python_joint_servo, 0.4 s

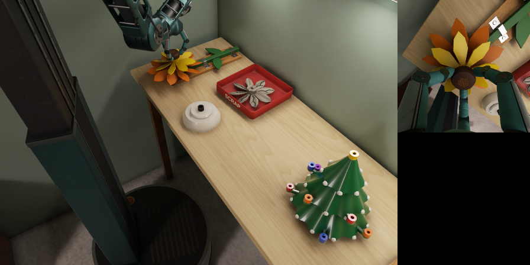R joints -58 16 76 37 -76 110, 245 388 116, 0 -1 -100, 56 -83 1, 42, tips 0 -29 152, 25 14 151, -26 15 152. Torso joints 840. Base. Camera 138 -679 805, 11 67 -73, 97 -23 -6
arm.servo_j([-1.019, 0.272, 1.324, 0.641, -1.325, 1.924])
arm.gripper.move(0.042)
arm.move_thumb(0.000, -0.029, 0.152)
arm.move_index(0.025, 0.014, 0.151)
arm.move_middle(-0.026, 0.015, 0.152)
torso.move(0.840)
base.move(0.000, 0.000, 0.000)

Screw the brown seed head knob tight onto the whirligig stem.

arm.servo_j([-1.124, 0.161, 1.482, 0.224, -0.980, 2.782])
arm.gripper.move(0.043)
arm.move_thumb(0.000, -0.030, 0.152)
arm.move_index(0.026, 0.014, 0.151)
arm.move_middle(-0.027, 0.015, 0.152)
